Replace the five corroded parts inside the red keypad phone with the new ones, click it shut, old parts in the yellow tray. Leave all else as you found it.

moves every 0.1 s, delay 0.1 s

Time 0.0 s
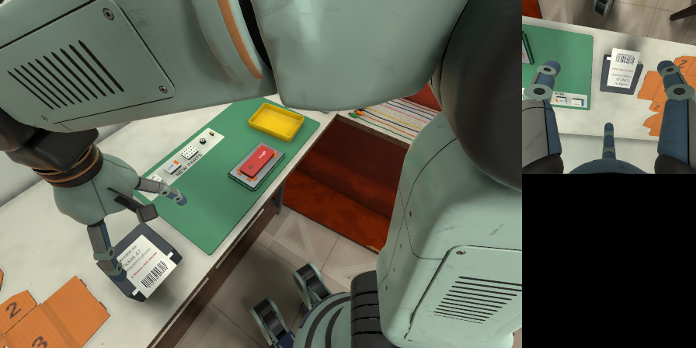C554 R447591290500600499415499447142t500418647i571541647m429541647e530508272

hold
B500498504
B501493513
B502485525
B502478536
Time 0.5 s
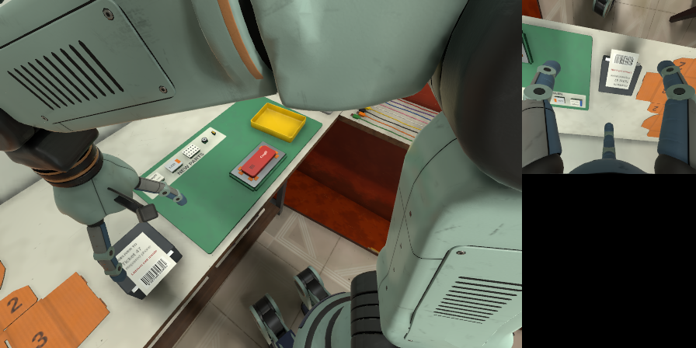C554 R447591290500600500415500447142t500418647i571541647m429541647e530508272

B503473545
B504470552
B504468555
B505467557
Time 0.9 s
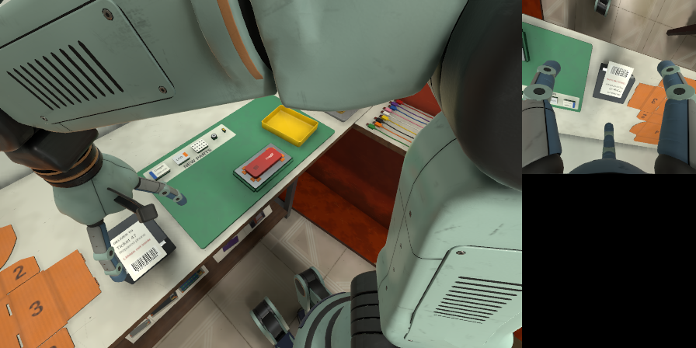C554 R447591290500600500415500447142t500418647i571541647m429541647e528508271

B505469554
B504473549
B503477540
B502483531
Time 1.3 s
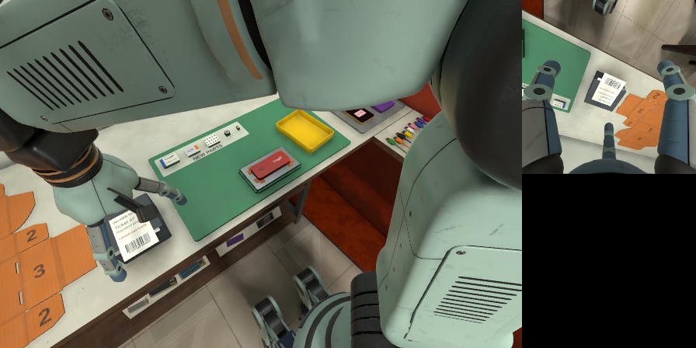C554 R447591290500600499415499447142t500418647i571541647m429541647e528508271

B501489519
hold
hold
hold
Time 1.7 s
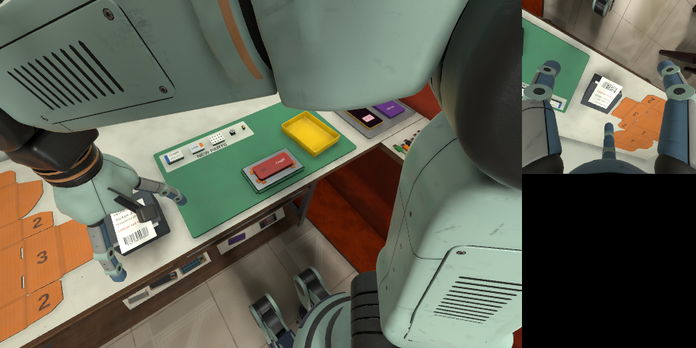C554 R447591290499600499415499447142t500418647i571541647m429541647e529508272

hold
hold
hold
R500500500t500501500i499500500m501500500
R503501503t500512500i490494500m510494500
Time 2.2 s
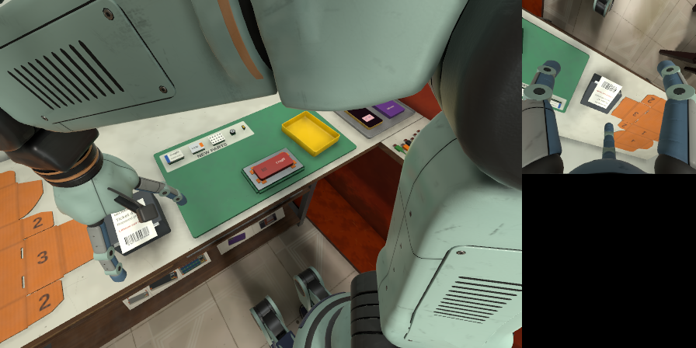C554 R447591290500600499415499447142t500418647i571541647m429541647e530508272

R507503507
R513504513t500511499i491495499m509495499
R519506520t500507499i491495499m509495499
R526508527t500506500i490495500m510495500
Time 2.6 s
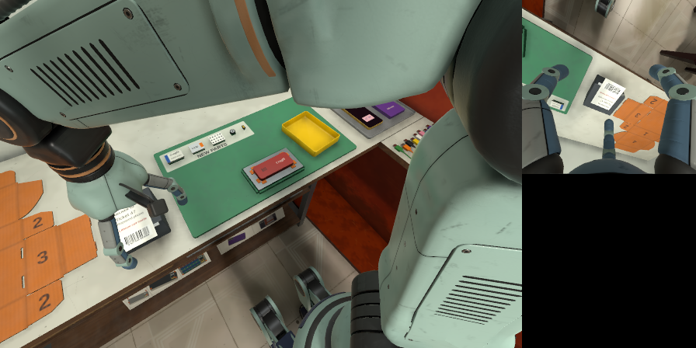C554 R450593293500600499415499447124t500430647i561535647m439535647e532508272

R531510531t500505500i490494500m510494500
R534511534t500506500i489494500m511494500
R535512536t500507500i490494500m510494500
R536512537t500508500i490494500m510494500
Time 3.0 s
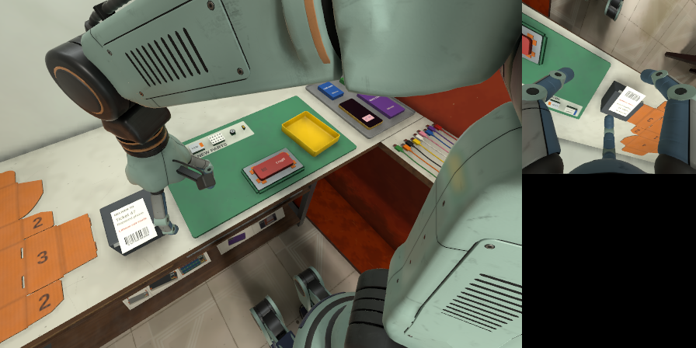C554 R463597306499600499415499447101t500438647i549529647m451529647e537507270

R536512537t500508500i496497500m504497500
R536513538t500508500i496497500m504497500
R536513537t500509500
R536512537t500504500i499500500m501500500
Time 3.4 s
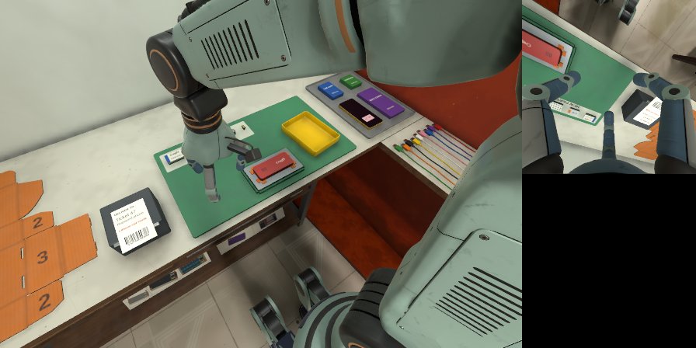C554 R479602323499600499415498447082t500447646i541524647m459524647e538507269

R535512536t500510499i484491497m516491497
R535512537t500503500i499500500m501500500
R535512537t500513498i485491497m515491497
R536514538t500499500i506504501m494504501
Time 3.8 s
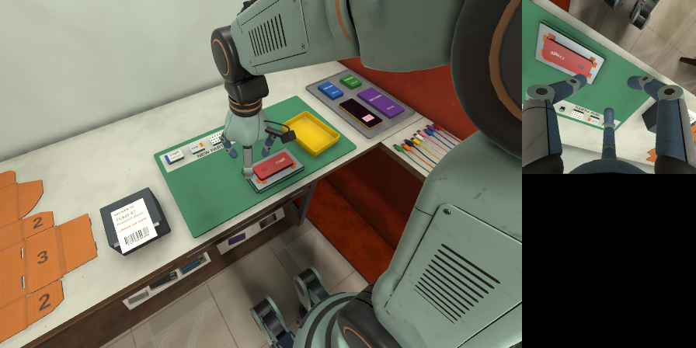C554 R495608339499600499415498447062t500457646i532518646m468518646e536508273

R535516536m494503501
R533520534t500494501
R528523530
R520525522i502501500
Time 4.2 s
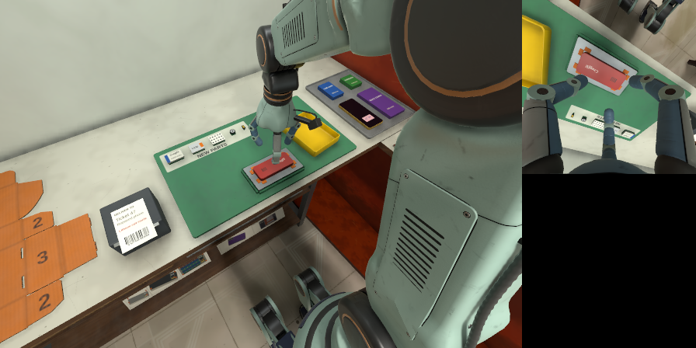C554 R510615355499600499415499447070t500456646i537521646m463521647e533511283

R512525514501500499500
R506519507
R502512502
R500507500
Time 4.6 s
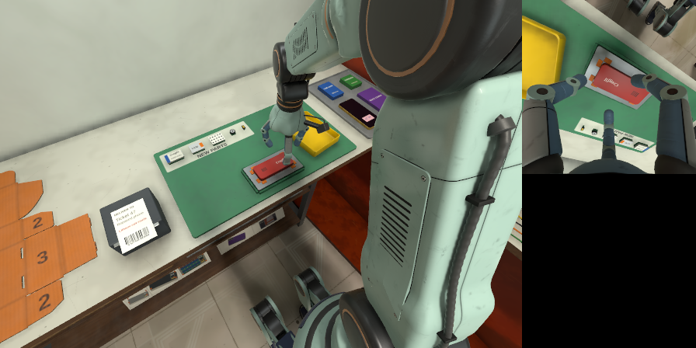C554 R516625362499600500415499447073t500455646i538522646m462522647e532514291

hold
hold
hold
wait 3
R499504500
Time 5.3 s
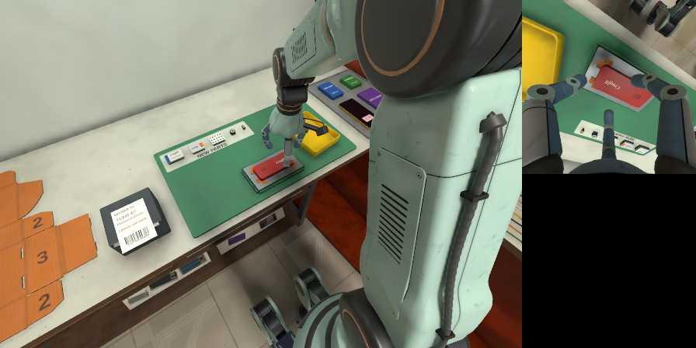C554 R516627362500600500415500447073t500455646i538522646m462522647e532514292

R498508499
R498514498
R497518498
R498517499
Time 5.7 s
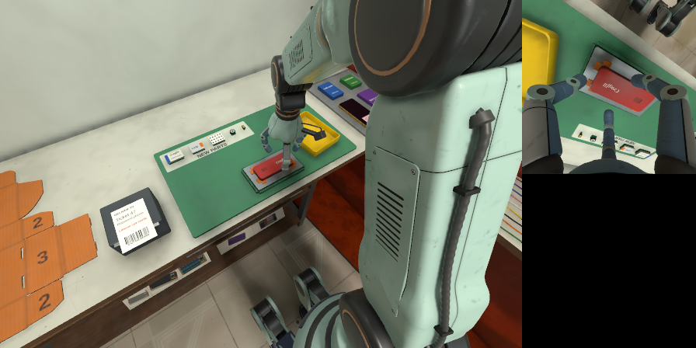C554 R515631361500600500415500447073t500455646i538522646m462522647e531515294

R499513500
R499508500
R499504500
hold
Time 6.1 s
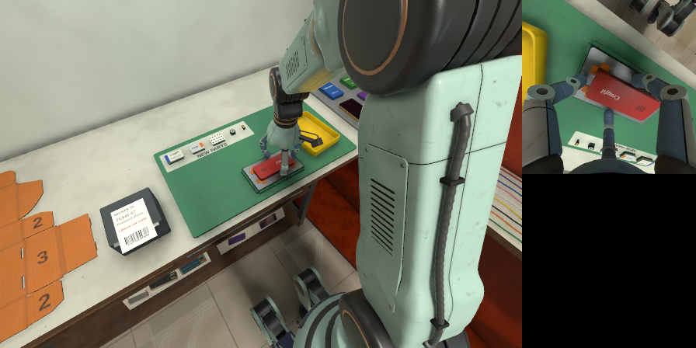C554 R515636361500600500415500447073t500455646i538522646m462522647e530517297

hold
hold
Rt500512500i490494500m511494500
hold
Rt500508500i493496500m507496500
